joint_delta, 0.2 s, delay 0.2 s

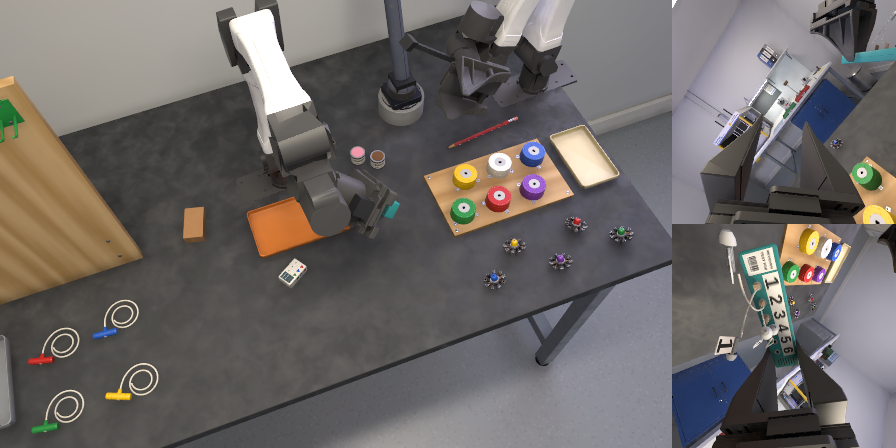R joints -2 -8 103 66 45 -13, 322 -193 998, 25 70 -67, -41 70 58, 29. L joints 86 -7 161 -88 155 92, 218 -7 1049, 93 -32 17, 1 -44 -90, 52. Camera 802 -421 1863, -48 14 -87, 38 92 -6

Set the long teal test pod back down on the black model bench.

R487488567544629194490 L500498502500501499500
